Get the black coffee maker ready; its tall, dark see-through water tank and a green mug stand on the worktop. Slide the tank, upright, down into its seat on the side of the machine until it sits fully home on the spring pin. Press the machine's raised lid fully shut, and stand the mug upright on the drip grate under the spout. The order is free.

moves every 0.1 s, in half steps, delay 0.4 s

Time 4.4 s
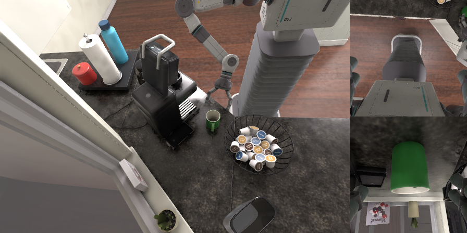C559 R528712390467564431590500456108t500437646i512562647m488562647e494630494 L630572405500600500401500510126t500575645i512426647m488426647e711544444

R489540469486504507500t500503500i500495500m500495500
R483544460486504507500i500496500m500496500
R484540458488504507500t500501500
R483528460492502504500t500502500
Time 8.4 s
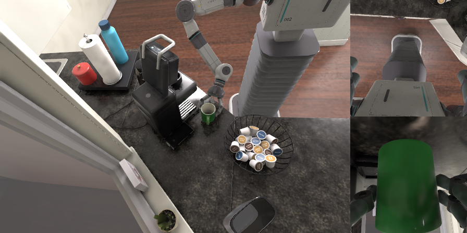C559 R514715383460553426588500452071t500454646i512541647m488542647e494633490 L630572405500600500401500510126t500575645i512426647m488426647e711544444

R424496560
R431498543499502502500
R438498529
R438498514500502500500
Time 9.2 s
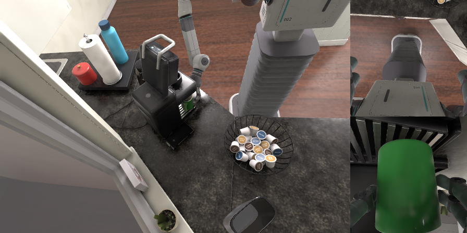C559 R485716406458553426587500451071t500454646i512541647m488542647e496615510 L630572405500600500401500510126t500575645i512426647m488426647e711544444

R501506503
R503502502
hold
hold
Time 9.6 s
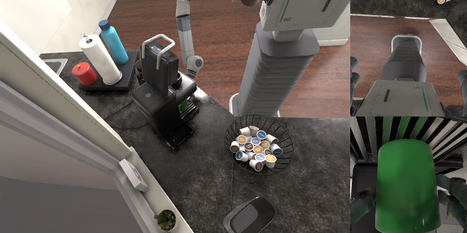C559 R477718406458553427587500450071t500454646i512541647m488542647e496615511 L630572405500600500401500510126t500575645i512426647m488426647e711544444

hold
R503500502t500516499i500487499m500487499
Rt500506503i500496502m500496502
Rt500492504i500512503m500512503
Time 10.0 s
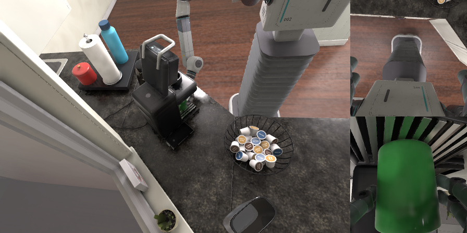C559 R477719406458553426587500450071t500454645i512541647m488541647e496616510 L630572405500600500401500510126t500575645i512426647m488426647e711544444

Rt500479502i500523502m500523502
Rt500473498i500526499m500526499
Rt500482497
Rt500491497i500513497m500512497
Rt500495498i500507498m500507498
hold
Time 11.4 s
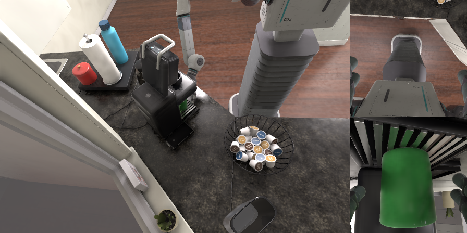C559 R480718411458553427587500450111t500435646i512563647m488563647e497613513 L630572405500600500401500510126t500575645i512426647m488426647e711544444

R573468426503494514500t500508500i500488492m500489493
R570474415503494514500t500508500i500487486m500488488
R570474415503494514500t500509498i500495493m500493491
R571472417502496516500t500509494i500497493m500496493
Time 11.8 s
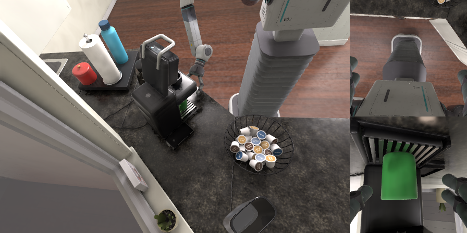C559 R493711421457552426587503451090t500443646i512550647m488550647e499606518 L630572405500600500401500510126t500575645i512426647m488426647e711544444

R571470417503496517500t500509491i500499497m500497495
R571470417503494517500t500509489
R568468415505494515500t500504493m500499498
R564468413506492516500t500503495
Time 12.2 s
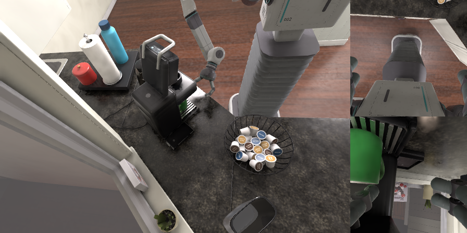C559 R507706405455549426588513455065t500453645i512534635m488535637e495615509 L630572404500600500401500510126t500575645i512426647m488426647e711544444

R561468411507492519500t500502499i500499500e511558414
R555468409508492520500t500503502i500496499m500497499e516550410
R555464405510490521500t500500501i500500499m500501500e523546407
R549466408513490520500t500500498m500501500e527536412
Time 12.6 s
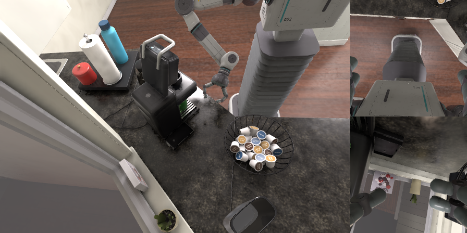C559 R521700387453546425588524459051t500464634i512533632m488532632e494630494 L630572405500600500401500510126t500575645i512426647m488426647e711544444

R545462405512488522500i500502500e531528413
R542462403515488524500e535518410
R538464405517488525500e538512413
R537460400517486525500e541500412
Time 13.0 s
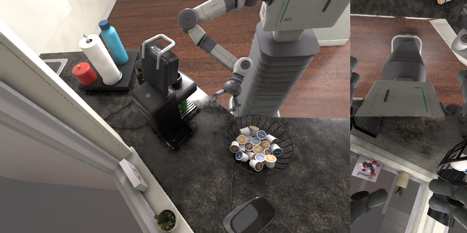C559 R533694368451545425586538467048t500466634i512531632m488532631e497641476 L630572405500600500401500510126t500575645i512426647m488426647e711544444

R535464403517486525500
R532460401518486527500
R530460403520484528500
R528460403521484526500
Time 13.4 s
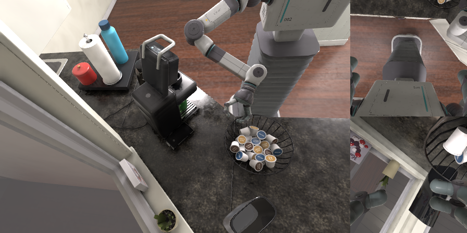C559 R541687347450544426580555479050t500466631i512533632m488533632e505645457 L630572405500600500401500510126t500575645i512426647m488426647e711544444

R526460402523484527500
R523460403522484529500
R520460403522484529500e571466429
R519462405520486528500
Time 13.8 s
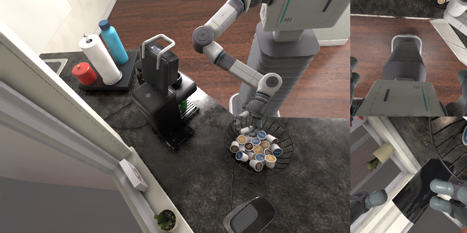C559 R547680327449545426570572495050t500466631i512533632m488533632e515644441 L630572405500600500401500510126t500575645i512426647m488426647e711544444

R519458405520486528500
R518464407523484527500
R514464416520486525500
R510472437514490519500
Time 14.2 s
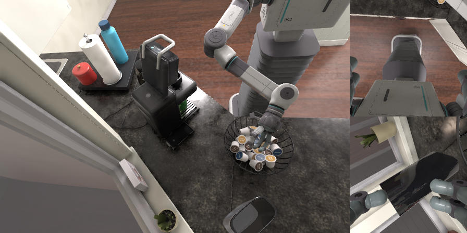C559 R552673306448546428554583514050t500466631i512533632m488533632e528639426 L630572405500600500401500510126t500575645i512426647m488426647e711544444

R506480461510492514500
R503490485
hold
hold
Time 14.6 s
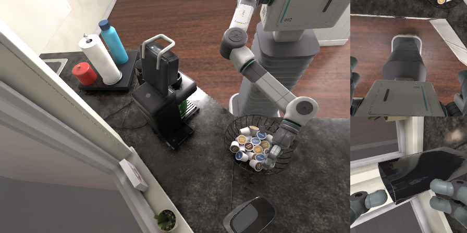C559 R555666286446547430535588532050t500466631i512533632m488533632e546633414 L630572405500600500401500510126t500575645i512426647m488426647e711544445

hold
hold
hold
hold
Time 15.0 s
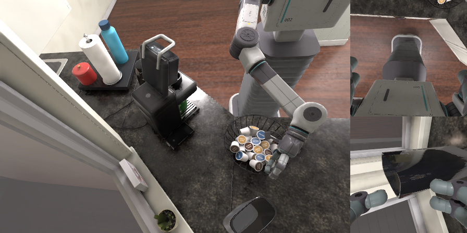C559 R556664281446547430528588537050t500466631i512533632m488533632e553632411 L630572405500600500401500510126t500575645i512426647m488426647e711544445

R502494504 L502502504e500510486
L502506504e503518478
L502510501e503524473
Re505506496 L502510501e502526475
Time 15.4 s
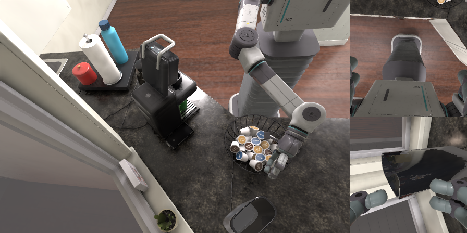C559 R556664281446547430529588537050t500466631i512533632m488533632e553632412 L630572405500600500401500510126t500575645i512426647m488426647e711544445

Re503506495 L503512502e502528475
R501494503e502510497 L502516504e501532477
Re501514496 L502520504e500536478
Re501518496 L502524504e498540477
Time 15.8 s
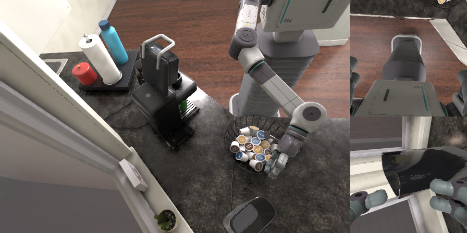C559 R556664281446547430529588537050t500466631i512533632m488533632e553632411 L630573405500600500401500510126t500575645i512426647m488426647e712547442

Re501518496 L503526502e498542477
Re499518494 L502526501e498542477
Re499520494 L501530503e498546477
Re497524493 L502534504e499548476
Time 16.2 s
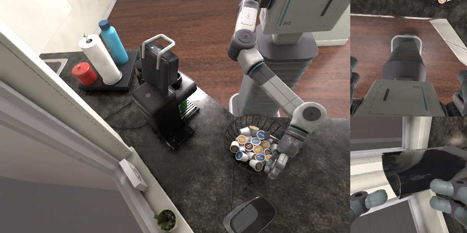C559 R556664281446547430529588537050t500466631i512533632m488533632e552634411 L630577405500600500401500510126t500575645i512426647m488426647e713552437

Re497524493 L503536502e499550476
R502492504e498524492 L503536502e499552476
Re498526492 L501538503e497554476
Re497526491 L501542503e498556474
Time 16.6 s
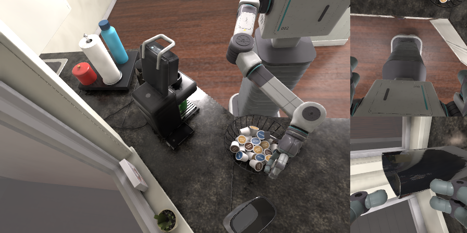C559 R556664281446547430529588537050t500466631i512533632m488533632e550638410 L630584404500600500401500510126t500575645i512426647m488426647e713561433

Re497526491 L501542503e498556474
Re497528491 L502544504e499556473
Re498528489 L502544504e499556473
Re498528489 L503546502e499556473
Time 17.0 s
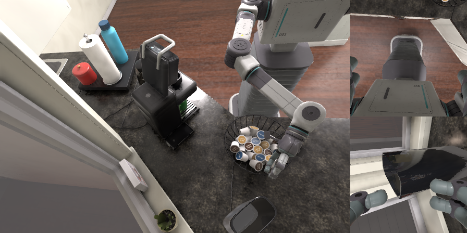C559 R556664281446547430529588537050t500466631i512533632m488533632e548643409 L630592404500600500401500510126t500575645i512426647m488426647e713571429

R502494504e498530489 L503548502e500558471
Re499530487 L502546501e498558470
Re499528487 L502542501e497556472
Re499528487 L501540503e495554475
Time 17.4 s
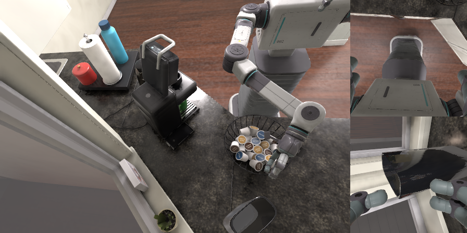C559 R556664281446547430529588537050t500466631i512533632m488533632e546648408 L630602404500600500401500510126t500575645i512426647m488426647e714582424

Re499530487 L502540504e497554476
Re500532486 L502542504e496556473
Re501532484 L502542504e496554473
Re501530484 L502540501e495550478
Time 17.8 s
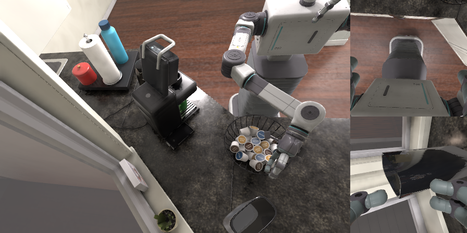C559 R556664281446547430529588537050t500466631i512533632m488533632e544654406 L630612404500600500401500510126t500575645i512426647m488426647e714594419

Re501528484 L501540503e498548482
Re501530484 L502540504e498548484
Re502532482 L502540504e498546484
Re502532482 L503540502e498546484
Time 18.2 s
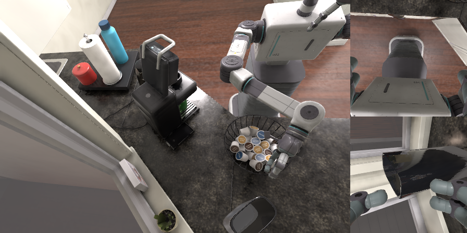C559 R556663281446547430529588537050t500466631i512533632m488533632e543660404 L630621404500600500401500510126t500575645i512426647m488426647e714605414

Re502532482 L502538504e497546486
Re503534481 L502536504e494546487
Re503534481 L501534503e494546487
R501496503e504534479 L501532503e493544488
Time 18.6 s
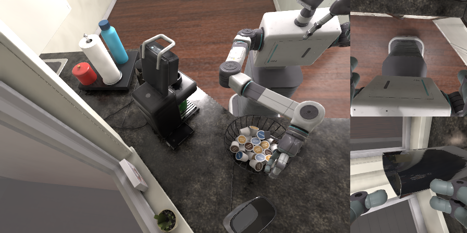C559 R556663281446547430529588537050t500466631i512533632m488533632e542666401 L630629404500600500401500510126t500575645i512426647m488426647e714614411

R501498503e505530482 L502530504e495540489
Re505526484 L502526504e498534489
Re507520486 L502524504e499528490
Re507520486 L503520507e498526492
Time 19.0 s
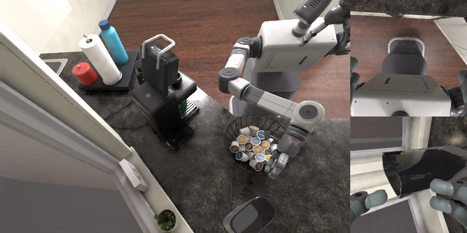C559 R556663281446547430529588537050t500466631i512533632m488533632e541672398 L630637404500600500401500510126t500575645i512426647m488426647e713623409

R502500504e507520486 L502520504e498526492
R502504501e508518488 L503516502e498522492
Re507512490 L502512501e500516493
L502508504e499512494
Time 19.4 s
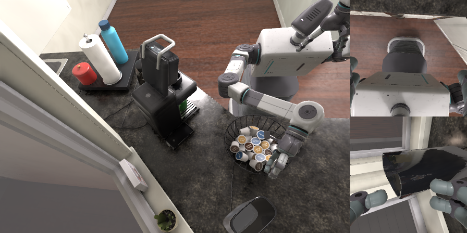C559 R556663281446547430529588537050t500466631i512533632m488533632e541677395 L630643404500600500401500510126t500575645i512426647m488426647e713629408

L501506506e499512494
hold
hold
hold
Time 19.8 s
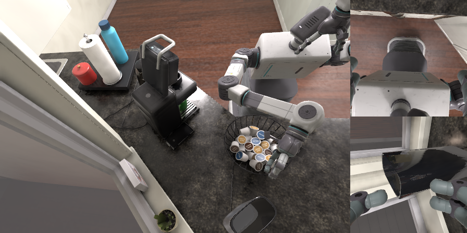C559 R556664281446547430529588537050t500466631i512533632m488533632e541680394 L630647404500600500401500510126t500575645i512426647m488426647e713633408

L502500504
hold
L502500501
R500502493500502500500
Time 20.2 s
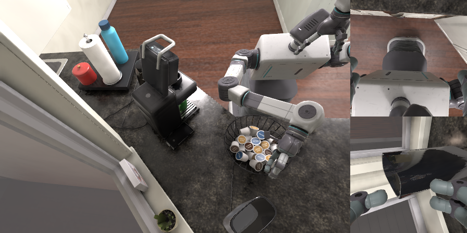C559 R556663281446547430529588537050t500466631i512533632m488533632e541681393 L630648405500600500401500510126t500575645i512426647m488426647e713634408

R501506472500506500500
R502512453500508500500
R502514442500510500500
R501516441500510500500
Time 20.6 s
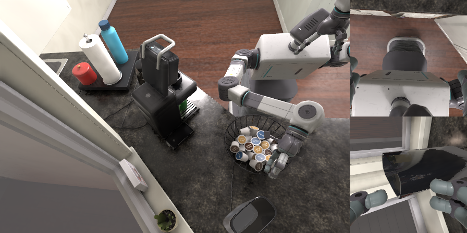C559 R556664281446547430529588537050t500466631i512533632m488533632e541681393 L630648405500600500401500510126t500575645i512426647m488426647e713634408

R501514448500508500500
R496516455500508500500
R489518466
R484522477e588512491
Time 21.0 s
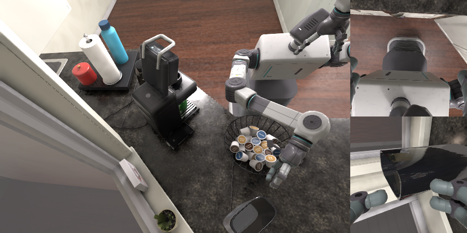C559 R556666272442547433531588536050t500466631i512533632m488533632e551681389 L630648405500600500401500510126t500575645i512426647m488426647e713634408

R480528487e543516493
R486530496497500501500e501520491
R491534503e465524491
R495530508e458520494
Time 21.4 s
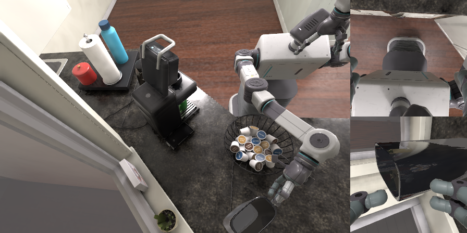C559 R555670262439548437533588534050t500466631i512533632m488533632e573680385 L630648405500600500401500510126t500575645i512426647m488426647e713634408

R498520511500500500500e476514496
hold
R501502506
hold
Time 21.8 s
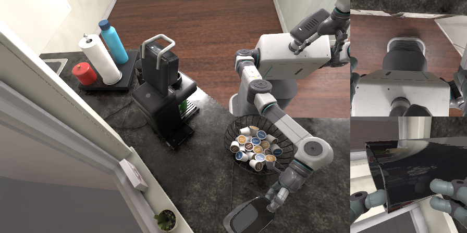C559 R552676258438547437533588534050t500466631i512533632m488533632e574683385 L630648405500600500401500510126t500575645i512426647m488426647e713634408

hold
hold
Rt500505498i500495499m500495499
hold
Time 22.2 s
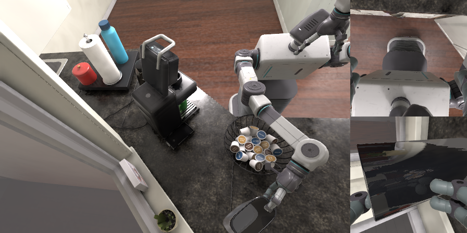C559 R552679259438547437533588534050t500466631i512533632m488533632e569685384 L630648405500600500401500510126t500575645i512426647m488426647e713634408

hold
Rt500503500i500495500m500495500
R500498507t500507500i500495500m500495500
Rt500506500i500495500m500495500
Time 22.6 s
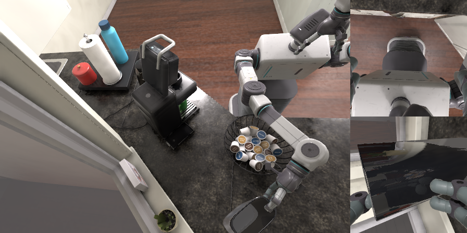C559 R552679259438547437533588534048t500467631i512532632m488532631e569685384 L630648405500600500401500510126t500575645i512426647m488426647e713634408

Rt500504500i500494500m500495500
Rm500495500
Rt500503499m500495500
Ri500494499m500495500
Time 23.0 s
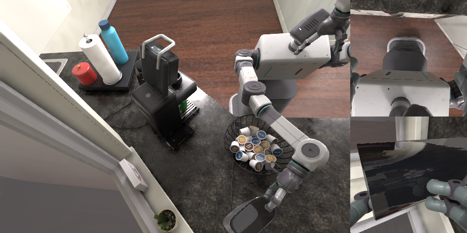C559 R552679259438547437533588534038t500472630i512529631m488526631e569685384 L630648405500600500401500510126t500575645i512426647m488426647e713634408

Rt500504499m500495500
Rt500505499m500495500
Ri500494500m500495500
Rt500506498m500494499
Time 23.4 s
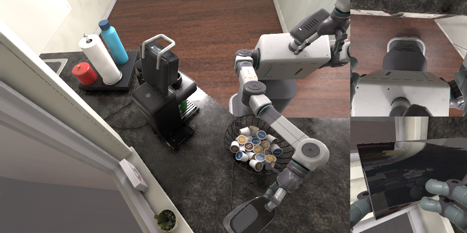C559 R552679259438548437534588534032t500474631i512528632m488520631e569685384 L630648405500600500401500510126t500575645i512426647m488426647e713634408

Ri500494500
Rt500501498m500494500
hold
Ri500494499m500494499
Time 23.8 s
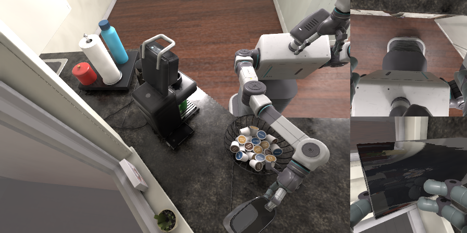C559 R552679259438548437534588534029t500475632i512525631m488517631e569685384 L630648405500600500401500510126t500575645i512426647m488426647e713634408

Ri500494499m500494499
hold
Ri500494500m500494500
hold
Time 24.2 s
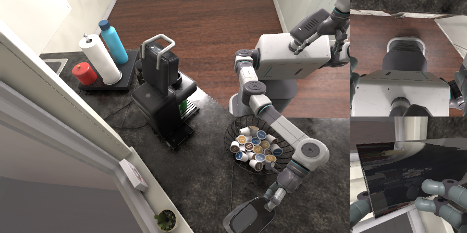C559 R552679259439548437534588534028t500473632i512523631m488514631e569685384 L630648405500600500401500510126t500575645i512426647m488426647e713634408

Ri500495500m500495500
Rt500494499i500494499m500494499
hold
Rt500495499i500494499m500494499
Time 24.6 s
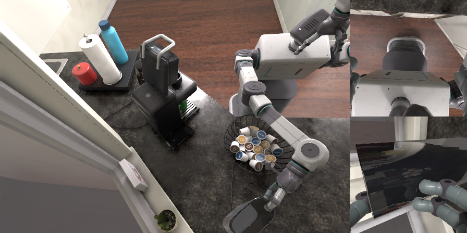C559 R552679259439548437534588534026t500472632i512520631m488511631e569685384 L630648405500600500401500510126t500575645i512426647m488426647e713634408

Ri500495500m500496500
Ri500495500
Ri500495500
Ri500495500
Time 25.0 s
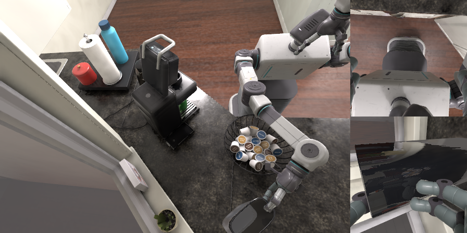C559 R552679259439548437534588534028t500467633i512516631m488508631e569685384 L630648405500600500401500510126t500575645i512426647m488426647e713634408

Ri500495500
Ri500494500
hold
Ri500494500
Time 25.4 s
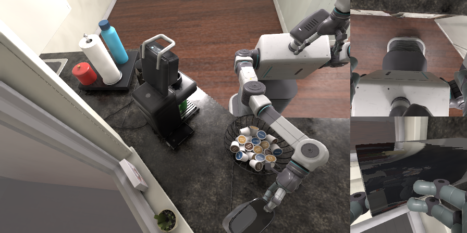C559 R552679259439548437534588534028t500464633i512514631m488505631e569685384 L630648405500600500401500510126t500575645i512426647m488426647e713634408

hold
Rt500501500
Ri500494499
Ri500494499
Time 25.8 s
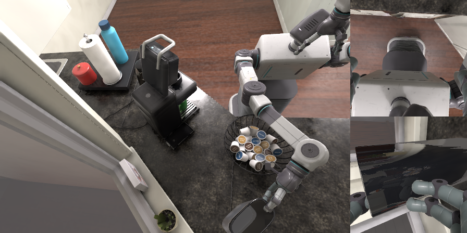C559 R552679259438548438534588534027t500464633i512512631m488504631e569685384 L630648405500600500401500510126t500575645i512426647m488426647e713634408

Rt500503499i500498499m500499499
Rt500507498i500496498m500497498
Rt500510497i500494497m500495497
Rt500510496m500495497
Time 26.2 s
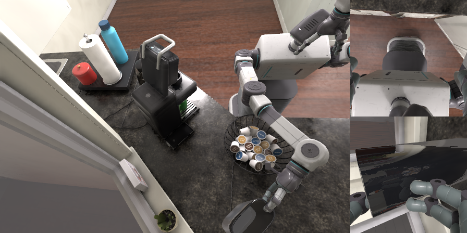C559 R552679259438548438534588534027t500463634i512510631m488504631e569685384 L630648405500600500401500510126t500575645i512426647m488426647e713634408

Ri500494498
hold
Ri500497499
hold
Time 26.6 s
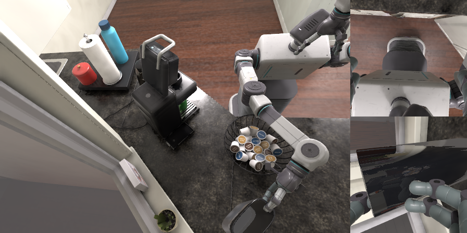C559 R552679259438548437534588534022t500466633i512508630m488502629e569684384 L630648405500600500401500510126t500575645i512426647m488426647e713634408

hold
R501494506
R502488508
R500478512498500503500
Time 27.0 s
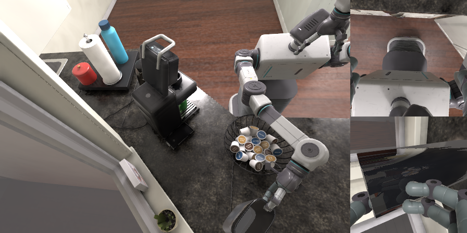C559 R552679259439548437534588534017t500468633i512505628m488500627e569684384 L630648405500600500401500510126t500575645i512426647m488426647e713634408

R498470518
R494462527
R489458538
R484456549497502505500
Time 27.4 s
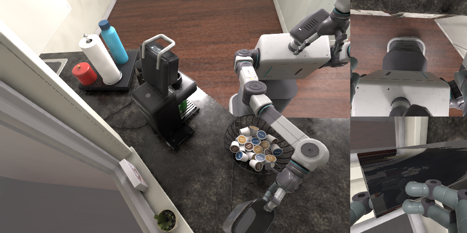C559 R552678259439548437534588534016t500469633i512505628m488500627e570684384 L630648405500600500401500510126t500575645i512426647m488426647e713634408

R478460555
R474466557497502505500
R473476559
R475482560495502504500
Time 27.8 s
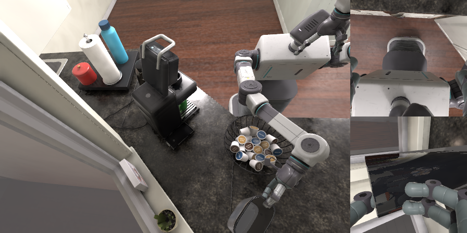C559 R550673262439548437534588534015t500470633i512504626m488500625e563682386 L630648404500600500401500510126t500575645i512426647m488426647e713634408

R476486554
R482488546498502503500e460504521
R487490534e474500514
R493490524
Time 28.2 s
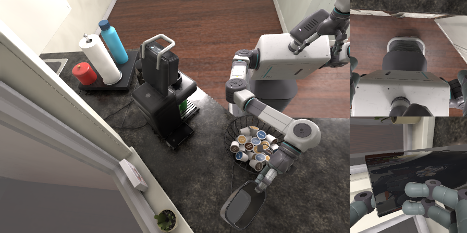C559 R544668273437547438533588533015t500470633i512504626m488500625e547682390 L630648405500600500401500510126t500575645i512426647m488426647e713634408

R499494516
R502492508
hold
R504490505495502504500
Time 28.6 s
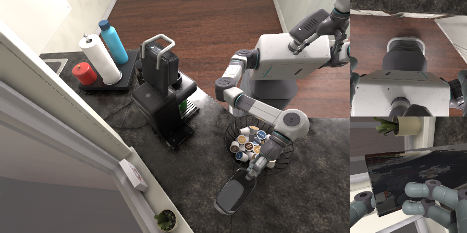C559 R539667282437546438533589532015t500470633i512504626m488500625e537682395 L630648405500600500401500510126t500575645i512426647m488426647e713634408

hold
R504492505497500505500
hold
hold
